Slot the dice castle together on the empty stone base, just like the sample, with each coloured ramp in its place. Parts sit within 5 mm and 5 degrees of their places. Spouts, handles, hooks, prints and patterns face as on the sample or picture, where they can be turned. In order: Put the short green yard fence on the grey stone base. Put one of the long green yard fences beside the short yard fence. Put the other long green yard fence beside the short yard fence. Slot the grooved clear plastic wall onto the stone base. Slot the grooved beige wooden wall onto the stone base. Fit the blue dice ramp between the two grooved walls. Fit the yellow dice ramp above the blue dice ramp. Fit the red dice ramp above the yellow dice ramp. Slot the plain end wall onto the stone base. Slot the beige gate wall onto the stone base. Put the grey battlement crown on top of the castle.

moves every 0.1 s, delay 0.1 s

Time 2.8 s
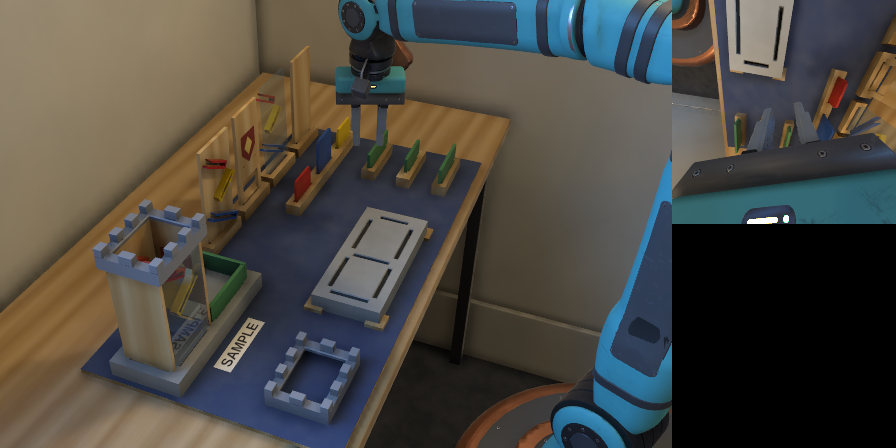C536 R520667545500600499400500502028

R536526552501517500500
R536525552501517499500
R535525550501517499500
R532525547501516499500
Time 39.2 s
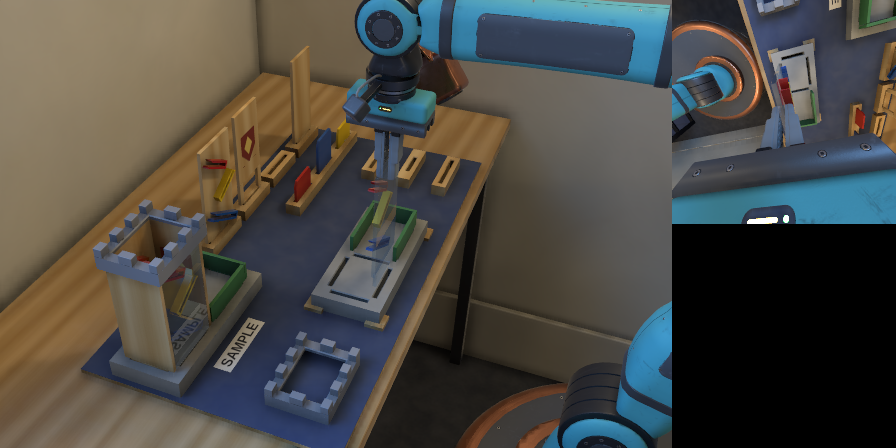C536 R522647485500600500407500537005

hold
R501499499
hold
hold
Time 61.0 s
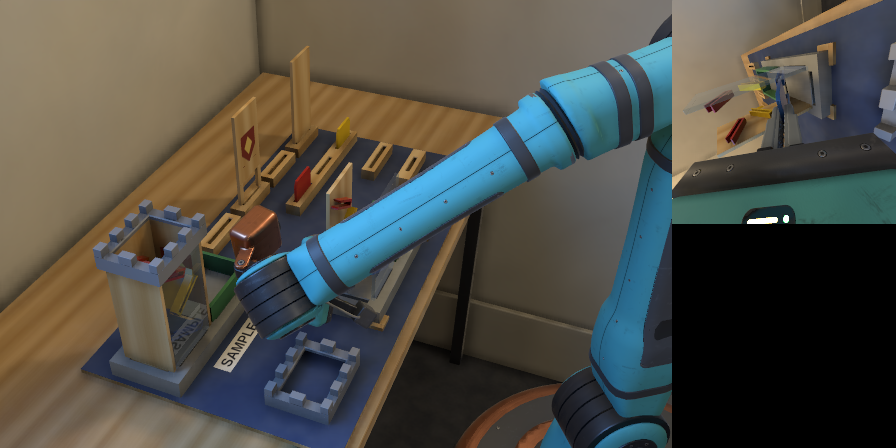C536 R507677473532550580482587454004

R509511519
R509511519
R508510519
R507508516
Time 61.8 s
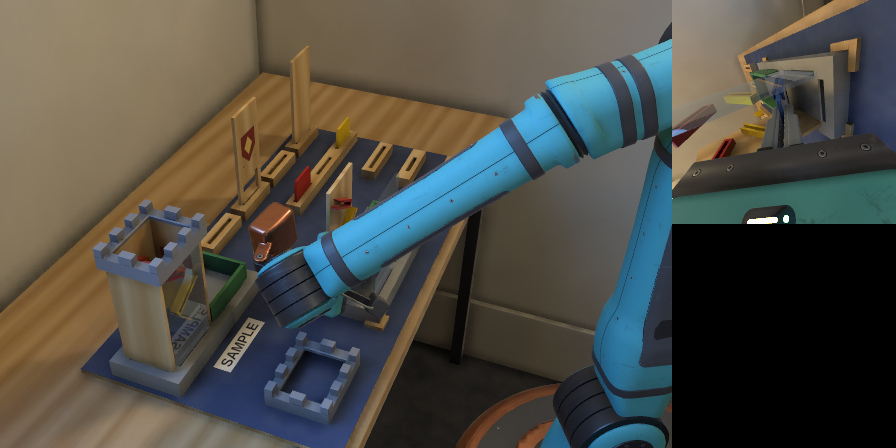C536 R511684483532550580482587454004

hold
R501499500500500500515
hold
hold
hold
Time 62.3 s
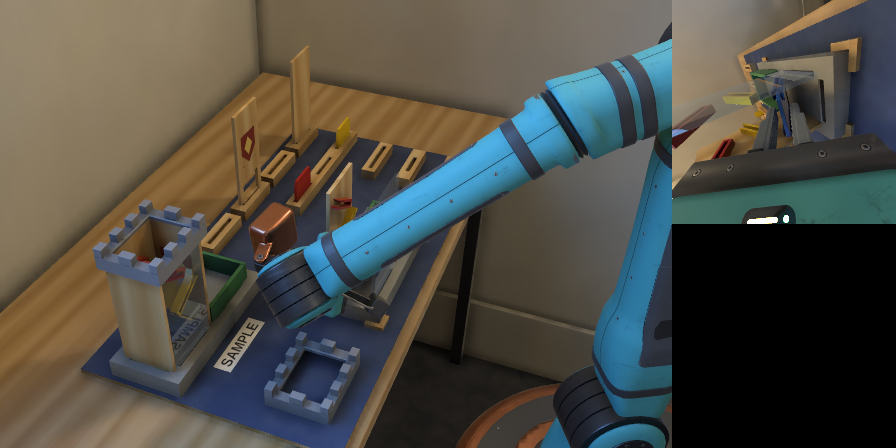C536 R511684483532550580482587454019

R501498498
R499495495
R496490487500499501500
R491484479499498501500
R487477475498495501500
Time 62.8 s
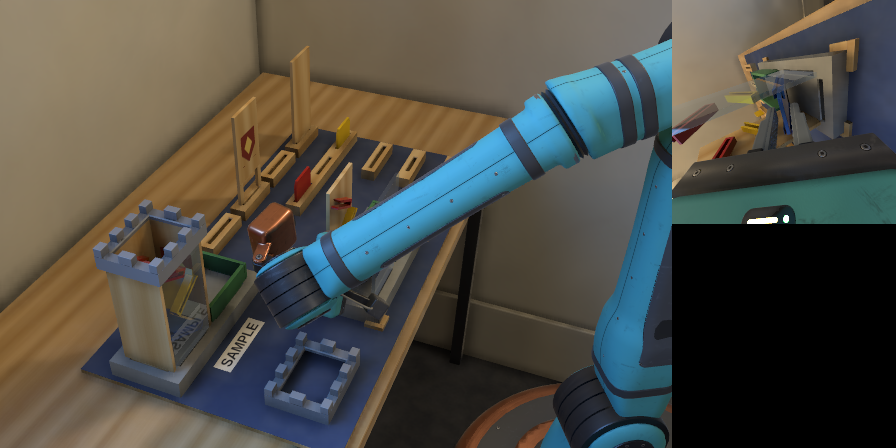C536 R510682481532550581482587453019

R483470477495491500500
R481464483493486501500
R479458489491482501500
R477455497490480501500
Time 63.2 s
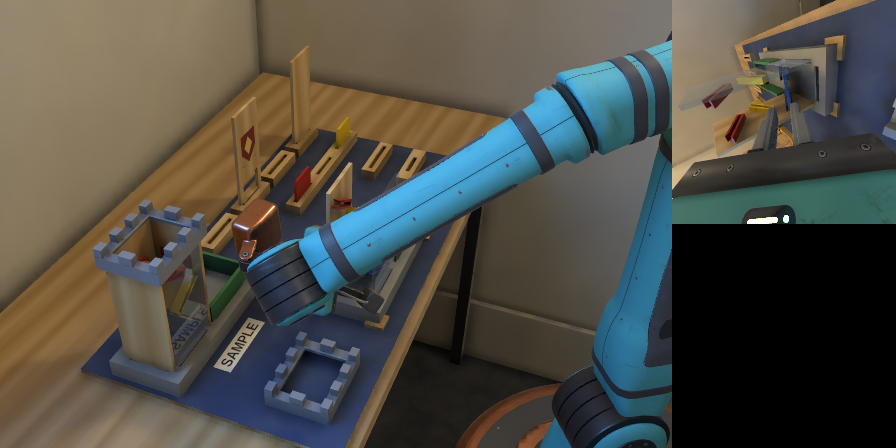C536 R504672473522555581487584447019

R475454505489479501500
R475456517488479500503
R477460529488479500500
R482469543488479498500
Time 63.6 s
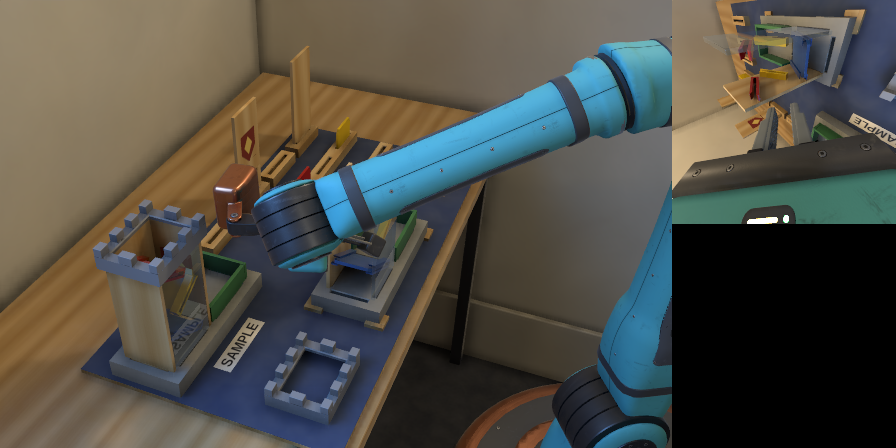C536 R495657475503566575502575434022

R488481554488480497500
R495493562488482495503
R500501567489483494500
R504507568489483493500
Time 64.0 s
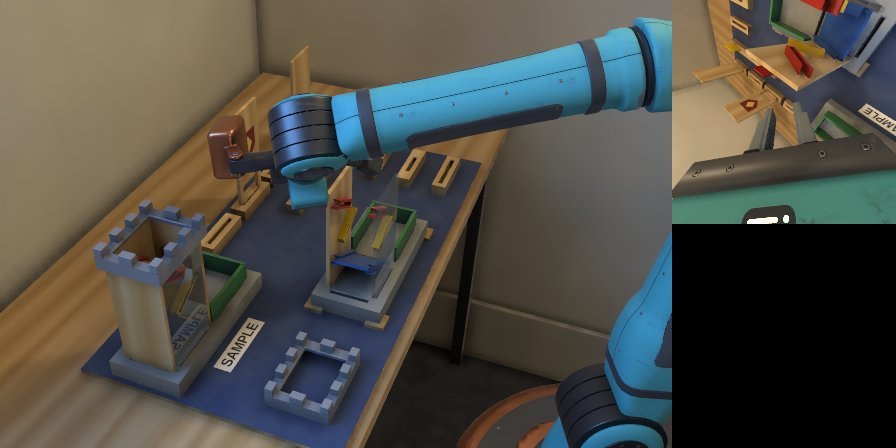C536 R491651493490576564522564427025

R507512568490483493500
R509515567490484493500
R511518566490484493500
R513519566489484493503
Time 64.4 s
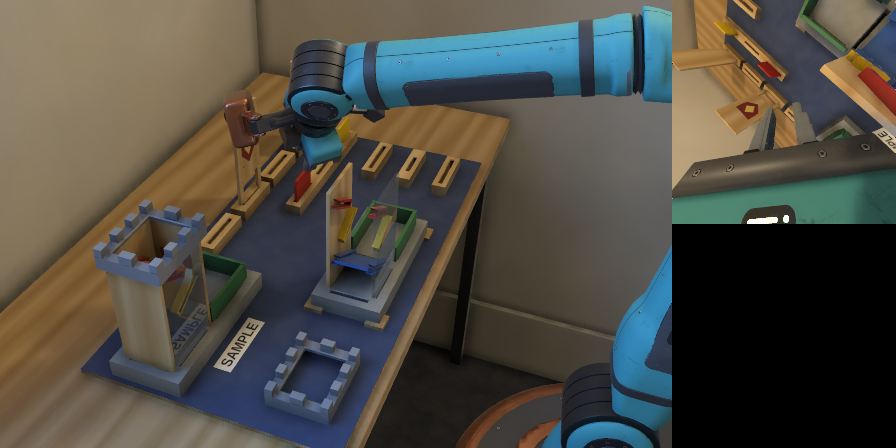C536 R492655516486585551542552426025

R514519565489484493500
R514519565490484493500
R513519565490484492500
R514519564490484492500
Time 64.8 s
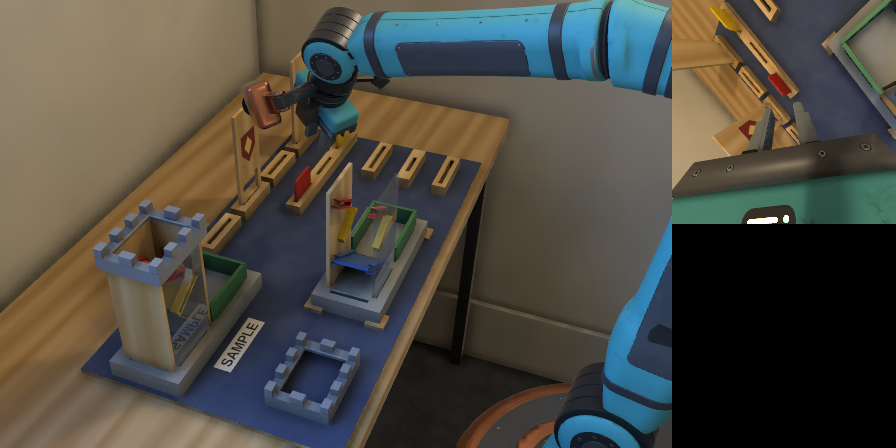C536 R496662539485592537560538430028

R514519564490485492500
R514519563490485493500
R513520563490485493500
R513520563490484492500
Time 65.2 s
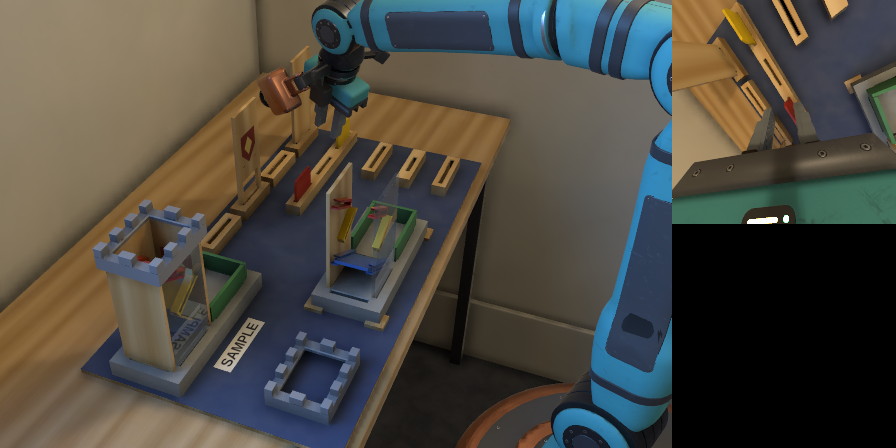C536 R500668561488597522575524438028

R513521563490484492500
R512521561490484492500
R511521558490484493500
R510522550491486493500
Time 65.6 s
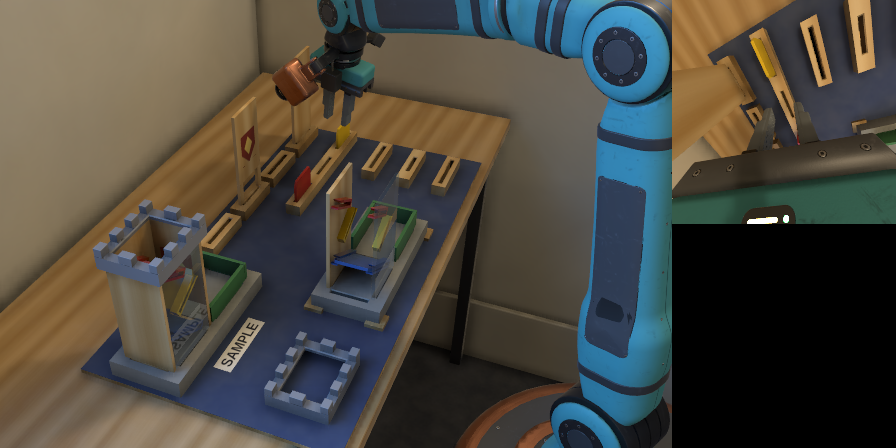C536 R504676583494599508587509452028

R508525539493489495500
R505527524496493496500
R503528512
R501524503
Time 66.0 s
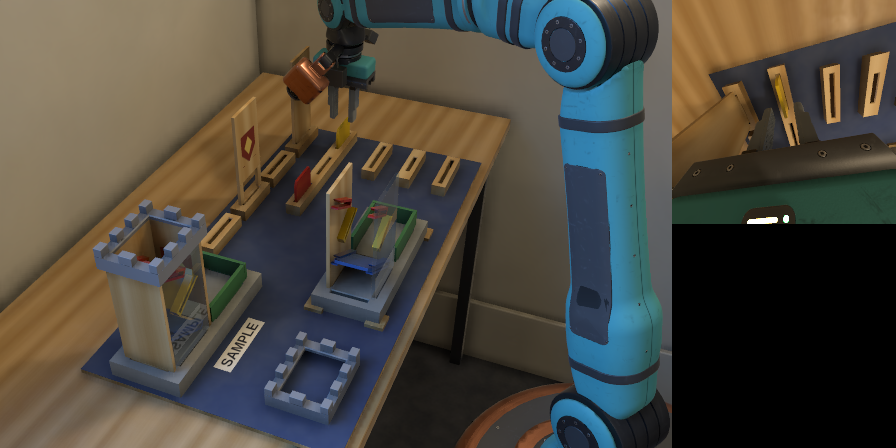C536 R506685596500600499593500463028

R500517499
R500510499
R500504499
hold
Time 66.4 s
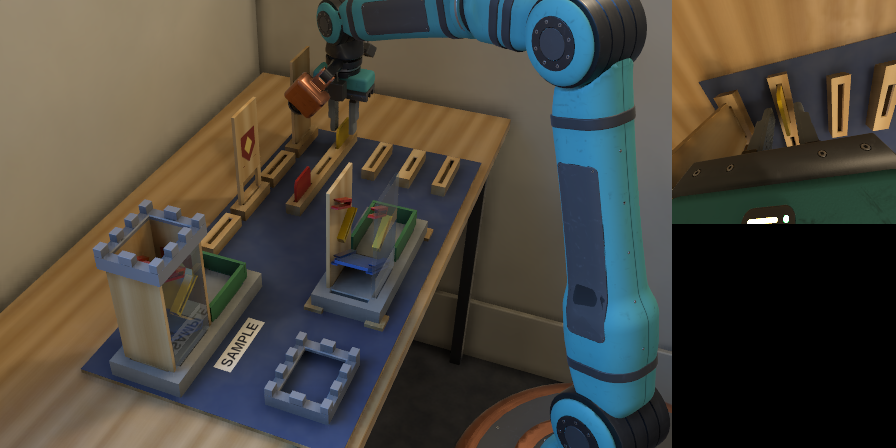C536 R506692597500600500593500464028

hold
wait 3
R500498497
hold
hold
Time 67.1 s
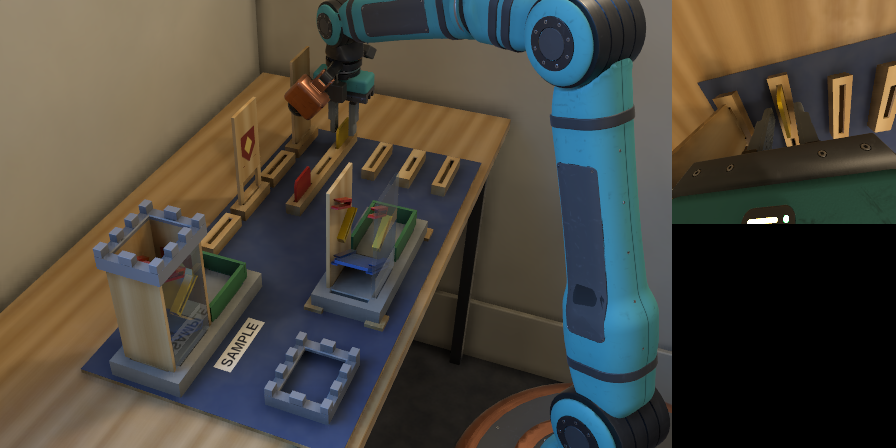C536 R506692596500600500593500464028

hold
hold
R500498499500500500472
hold
hold
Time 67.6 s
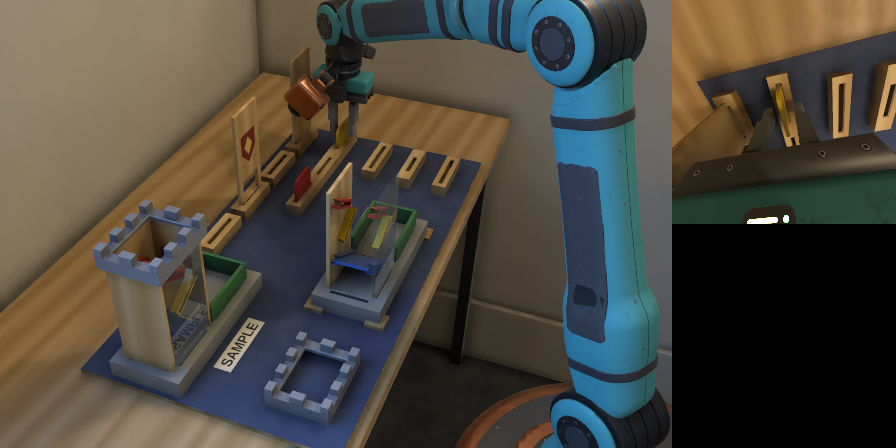C536 R506692596500600500593500464010

hold
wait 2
R500496499
R501492499
R501483499
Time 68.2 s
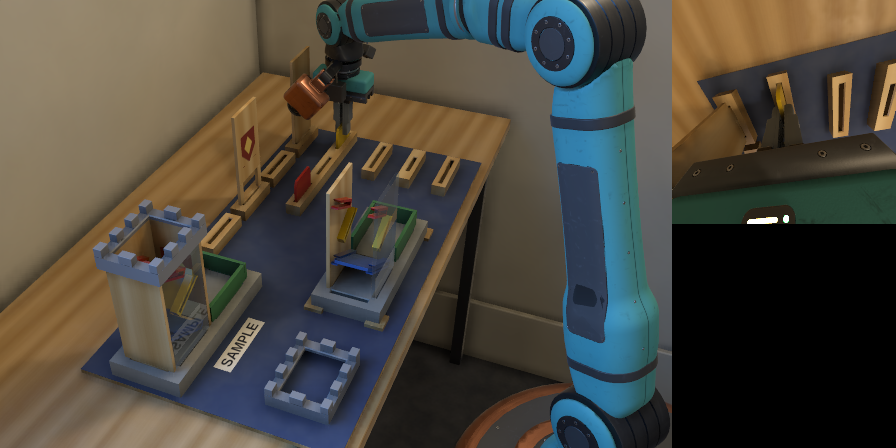C536 R506691596500600500593500464004

R501474498
R501469495498502499500
R502470490496506498500
R504475484493510497500
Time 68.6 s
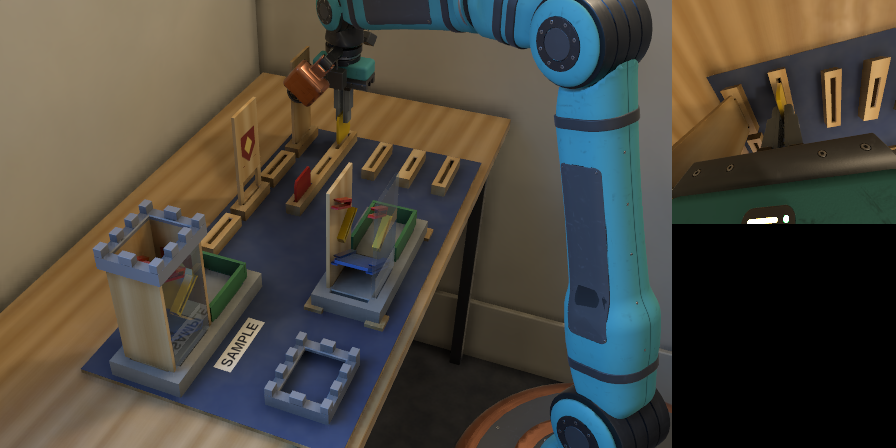C536 R506682595501600498592498461004

R507480477490514496500
R509483471488516495500
R510484466487517494500
R510485463486518494500
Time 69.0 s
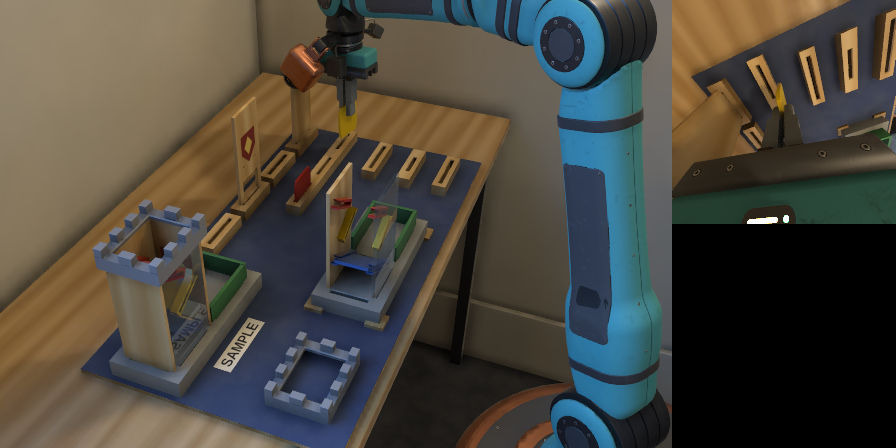C536 R509676586505599485584488447004

R510485460486518494500
R510486459486518494500
R510487458486518494500
R510487458486519494500
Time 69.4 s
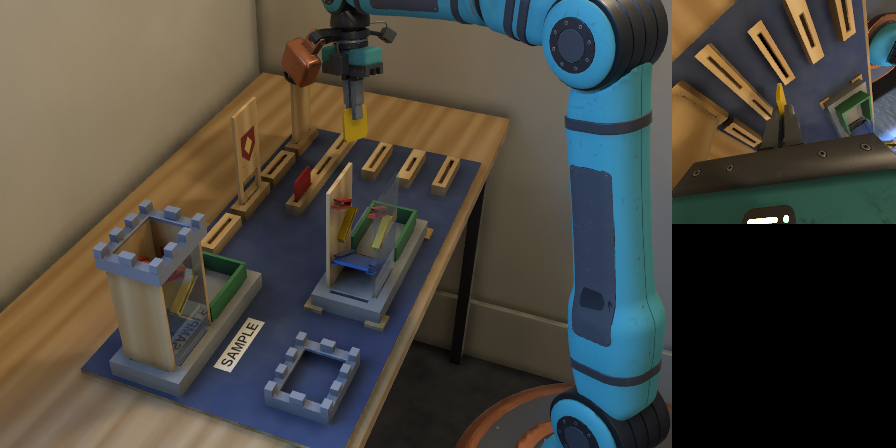C536 R512672573507594468569472433004

R510488458485519494500
R510489459485519494500
R509489458485518495500
R509488458486518495500
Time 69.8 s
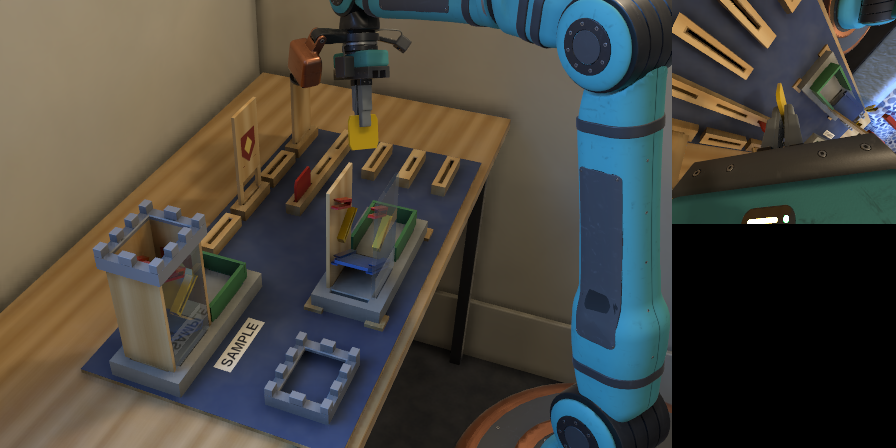C536 R516668559504587451550455426004

R509488458486518495500
R509489458486518494500
R508489459486518494500
R508490459486518494500
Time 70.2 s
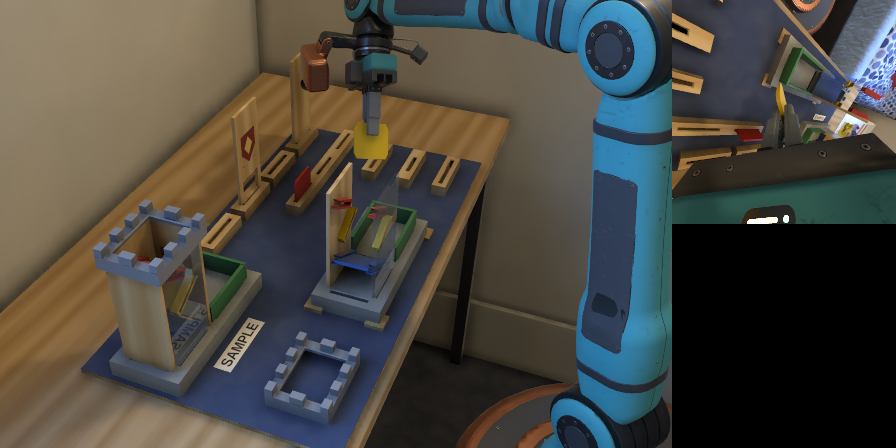C536 R519665545498578437530440426004

R508489459486519494500
R507490458486519494500
R506491458486519494500
R506492459486518494500
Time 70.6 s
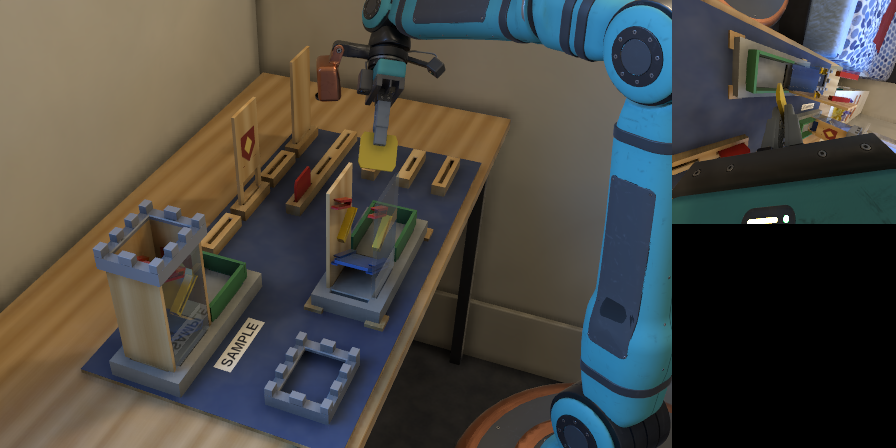C536 R521662531488567427509427432004

R505492460486518495500
R504493463487518495500
R502495465487517495500
R500499468489515495500
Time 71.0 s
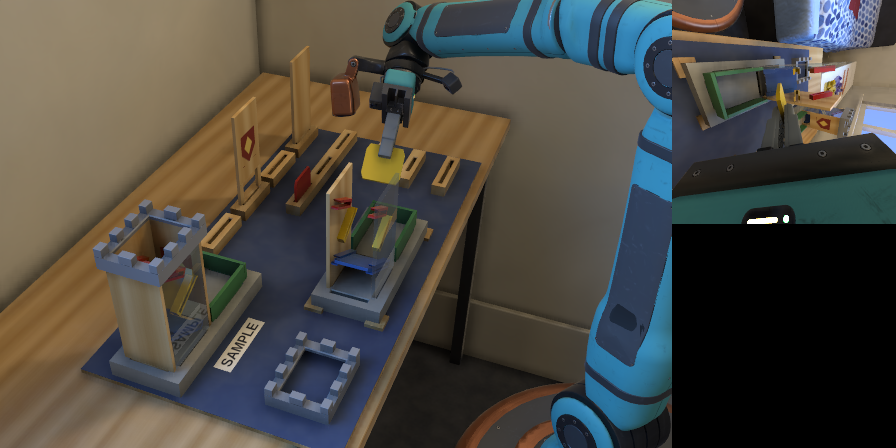C536 R523660518475556421490417445004

R497504469491511496500
R495506474495507498500
R495506480
R497504488
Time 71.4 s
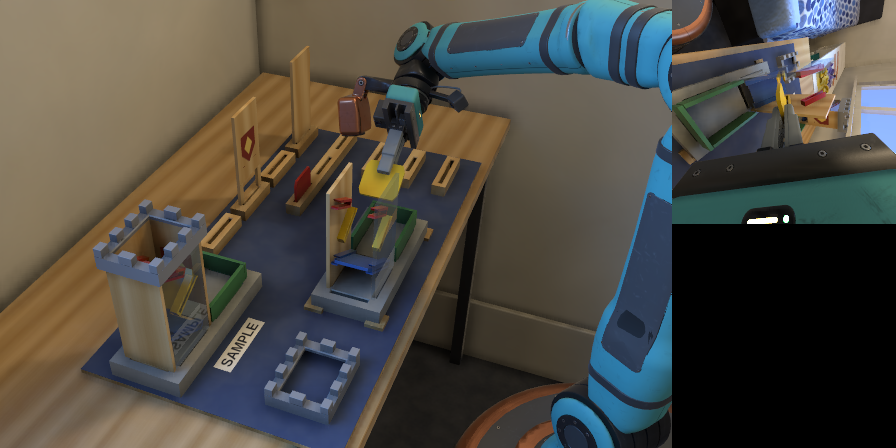C536 R522662509469550419482413453004

R499502494
hold
hold
hold
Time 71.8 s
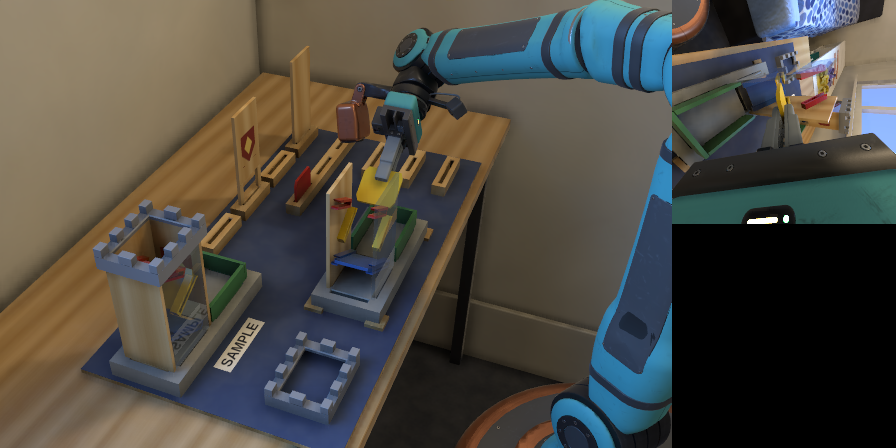C536 R521662508469550419482413453004

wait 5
R500500498
R499501497
R498502494
R497504491
R496505489
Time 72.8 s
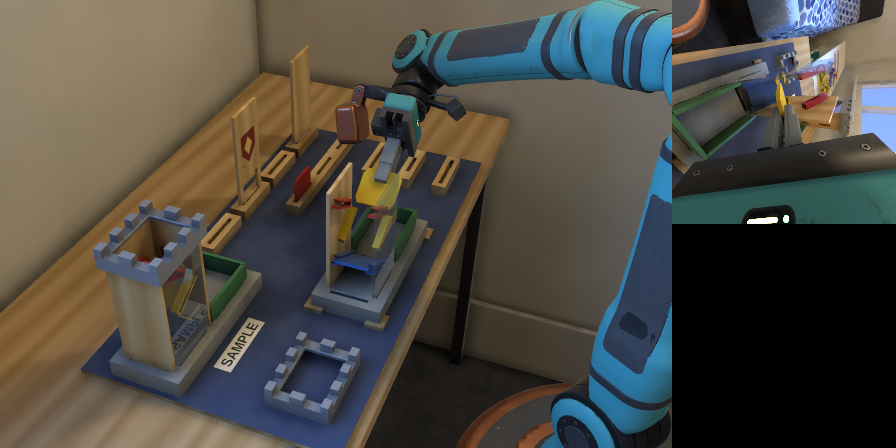C536 R521663507469550419482413453004

R496506487
R495508484
R493510481
R492512479
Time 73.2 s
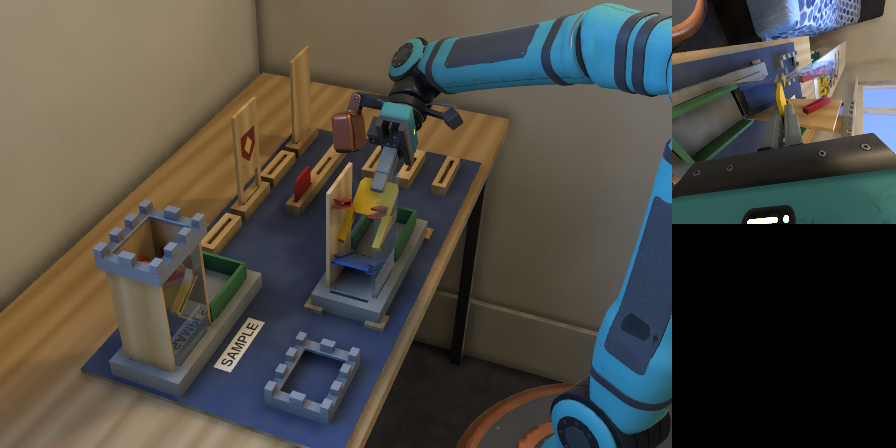C536 R519666502469550419482413453004

R492512479
R494510482
R496506487
R498503493
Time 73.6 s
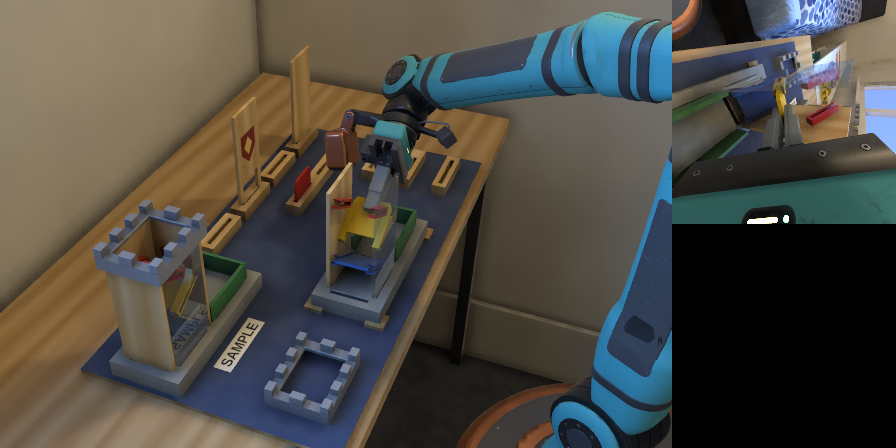C536 R516670495469550419482413453004

hold
hold
hold
R501499499500500500515
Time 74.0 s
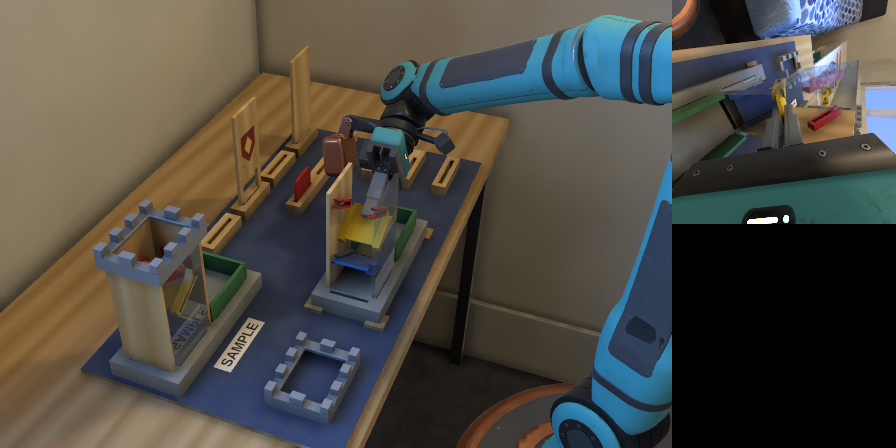C536 R516671494469550419482413453004

hold
hold
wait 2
R502496503
R504493508
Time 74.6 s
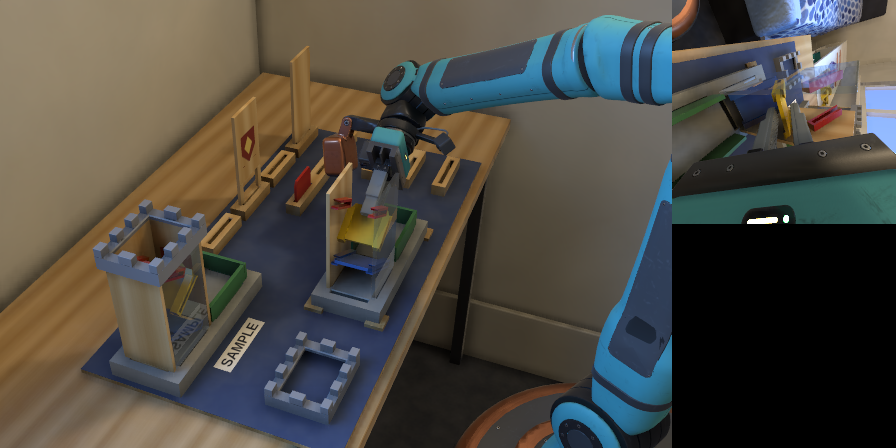C536 R516671494469550419482413453019

R507489516500501500500
R508486522501502499500
R506487525502506496500
R502490524504510493500
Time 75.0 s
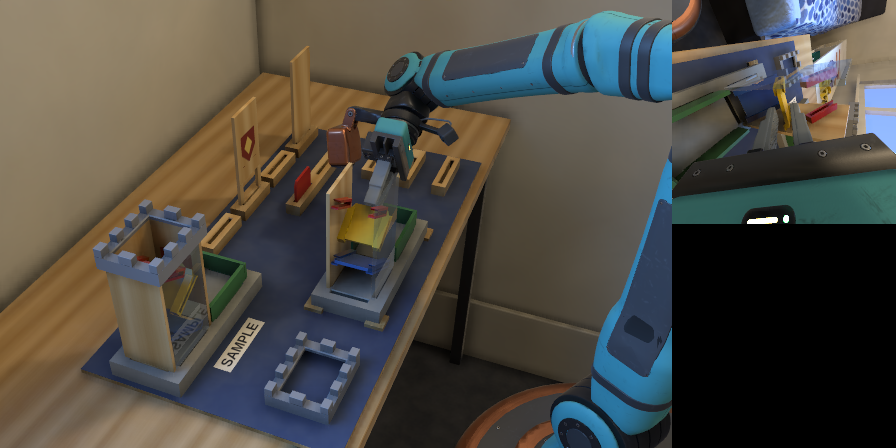C536 R518667500468551420480414453019

R496494522506514491500
R493497520507516489500
R490500521508518488500
R488500522508519487503
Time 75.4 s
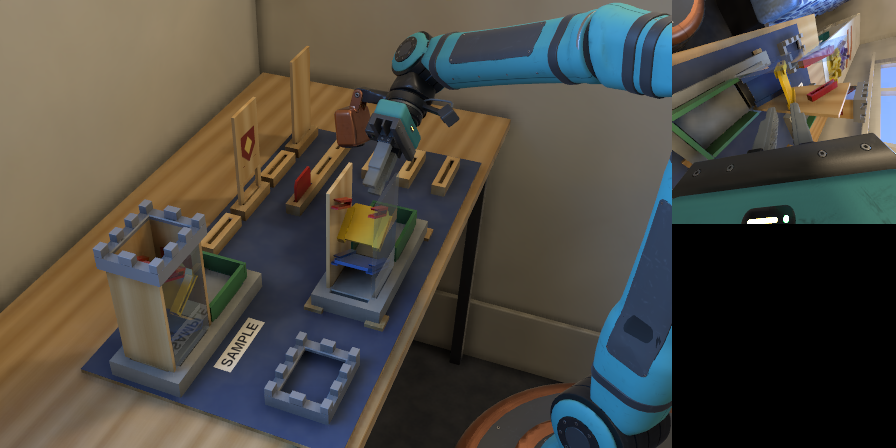C536 R516666508462560430463420452019

R486501524508519487500
R485502524508519488500
R484503524508519488500
R483503522508519488504
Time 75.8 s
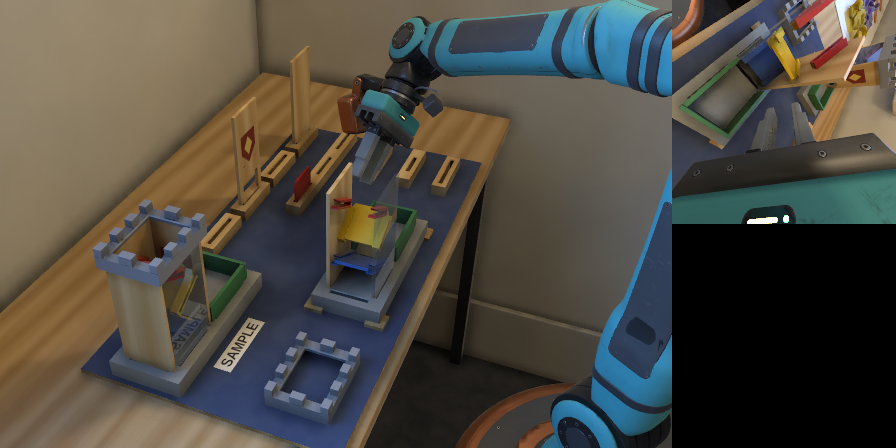C536 R511666517457572445442432456022

R483504521508519487500
R483505521509519487500
R483505521509519487500
R483505521509519488500
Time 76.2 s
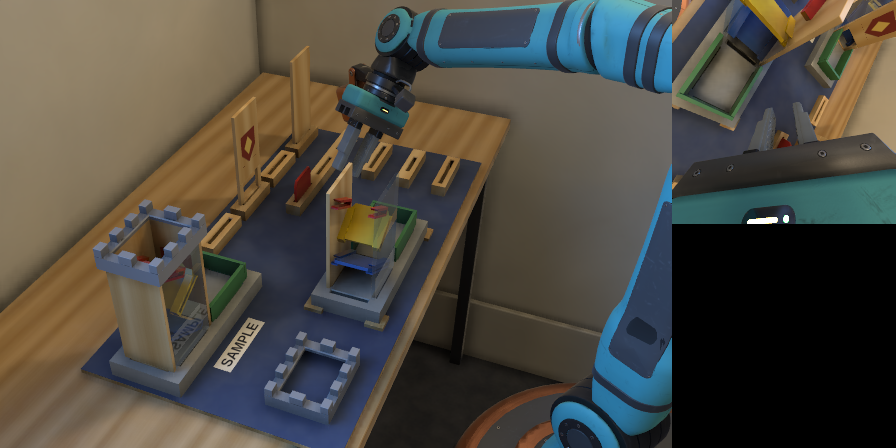C536 R505668524459583462423446466026

R483505521508519488500
R483506521508519488500
R484506520508519487500
R484506520509519487500
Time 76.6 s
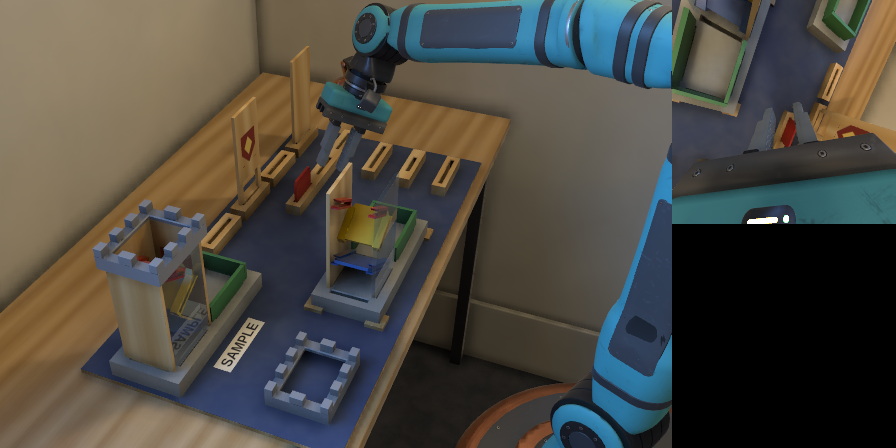C536 R499671532465591479410461481026

R485507519509519487500
R485508519508519488500
R486510520508519488500
R486511519508519488500
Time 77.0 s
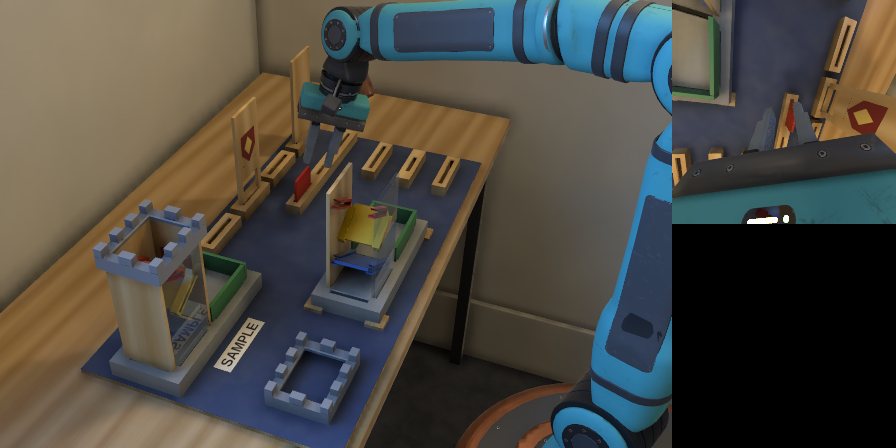C536 R493674539477597495403477499026

R488511518508519487500
R489511516508519487500
R492512515508518488500
R494513513508517488500
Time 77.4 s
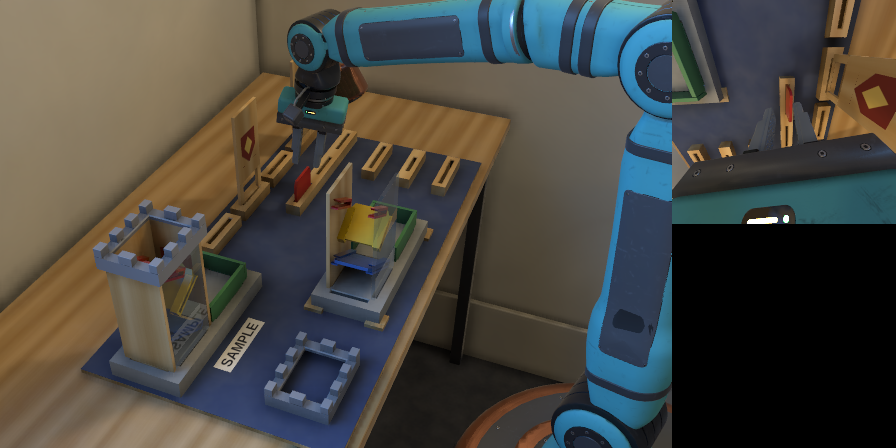C536 R489678545492599508402491520026

R497517510506514490500
R498521509505511493500
R501524507503506496500
R502525505501503498500
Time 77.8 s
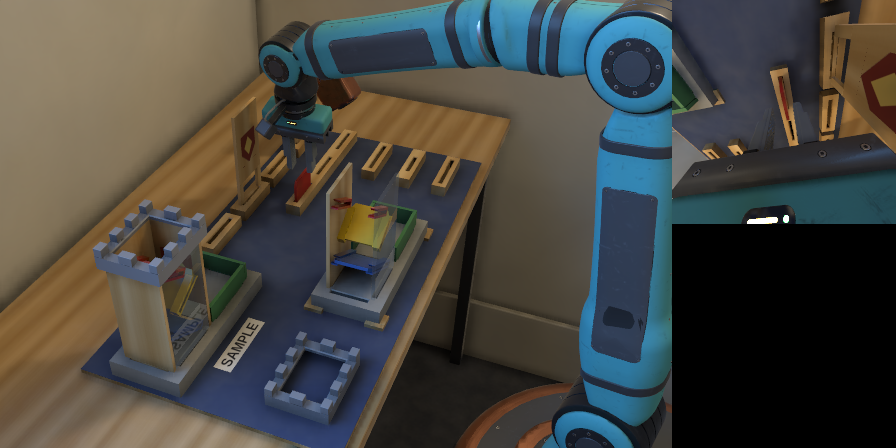C536 R487684549505599516407499535026

R502520503
R502515501
R501507500
hold
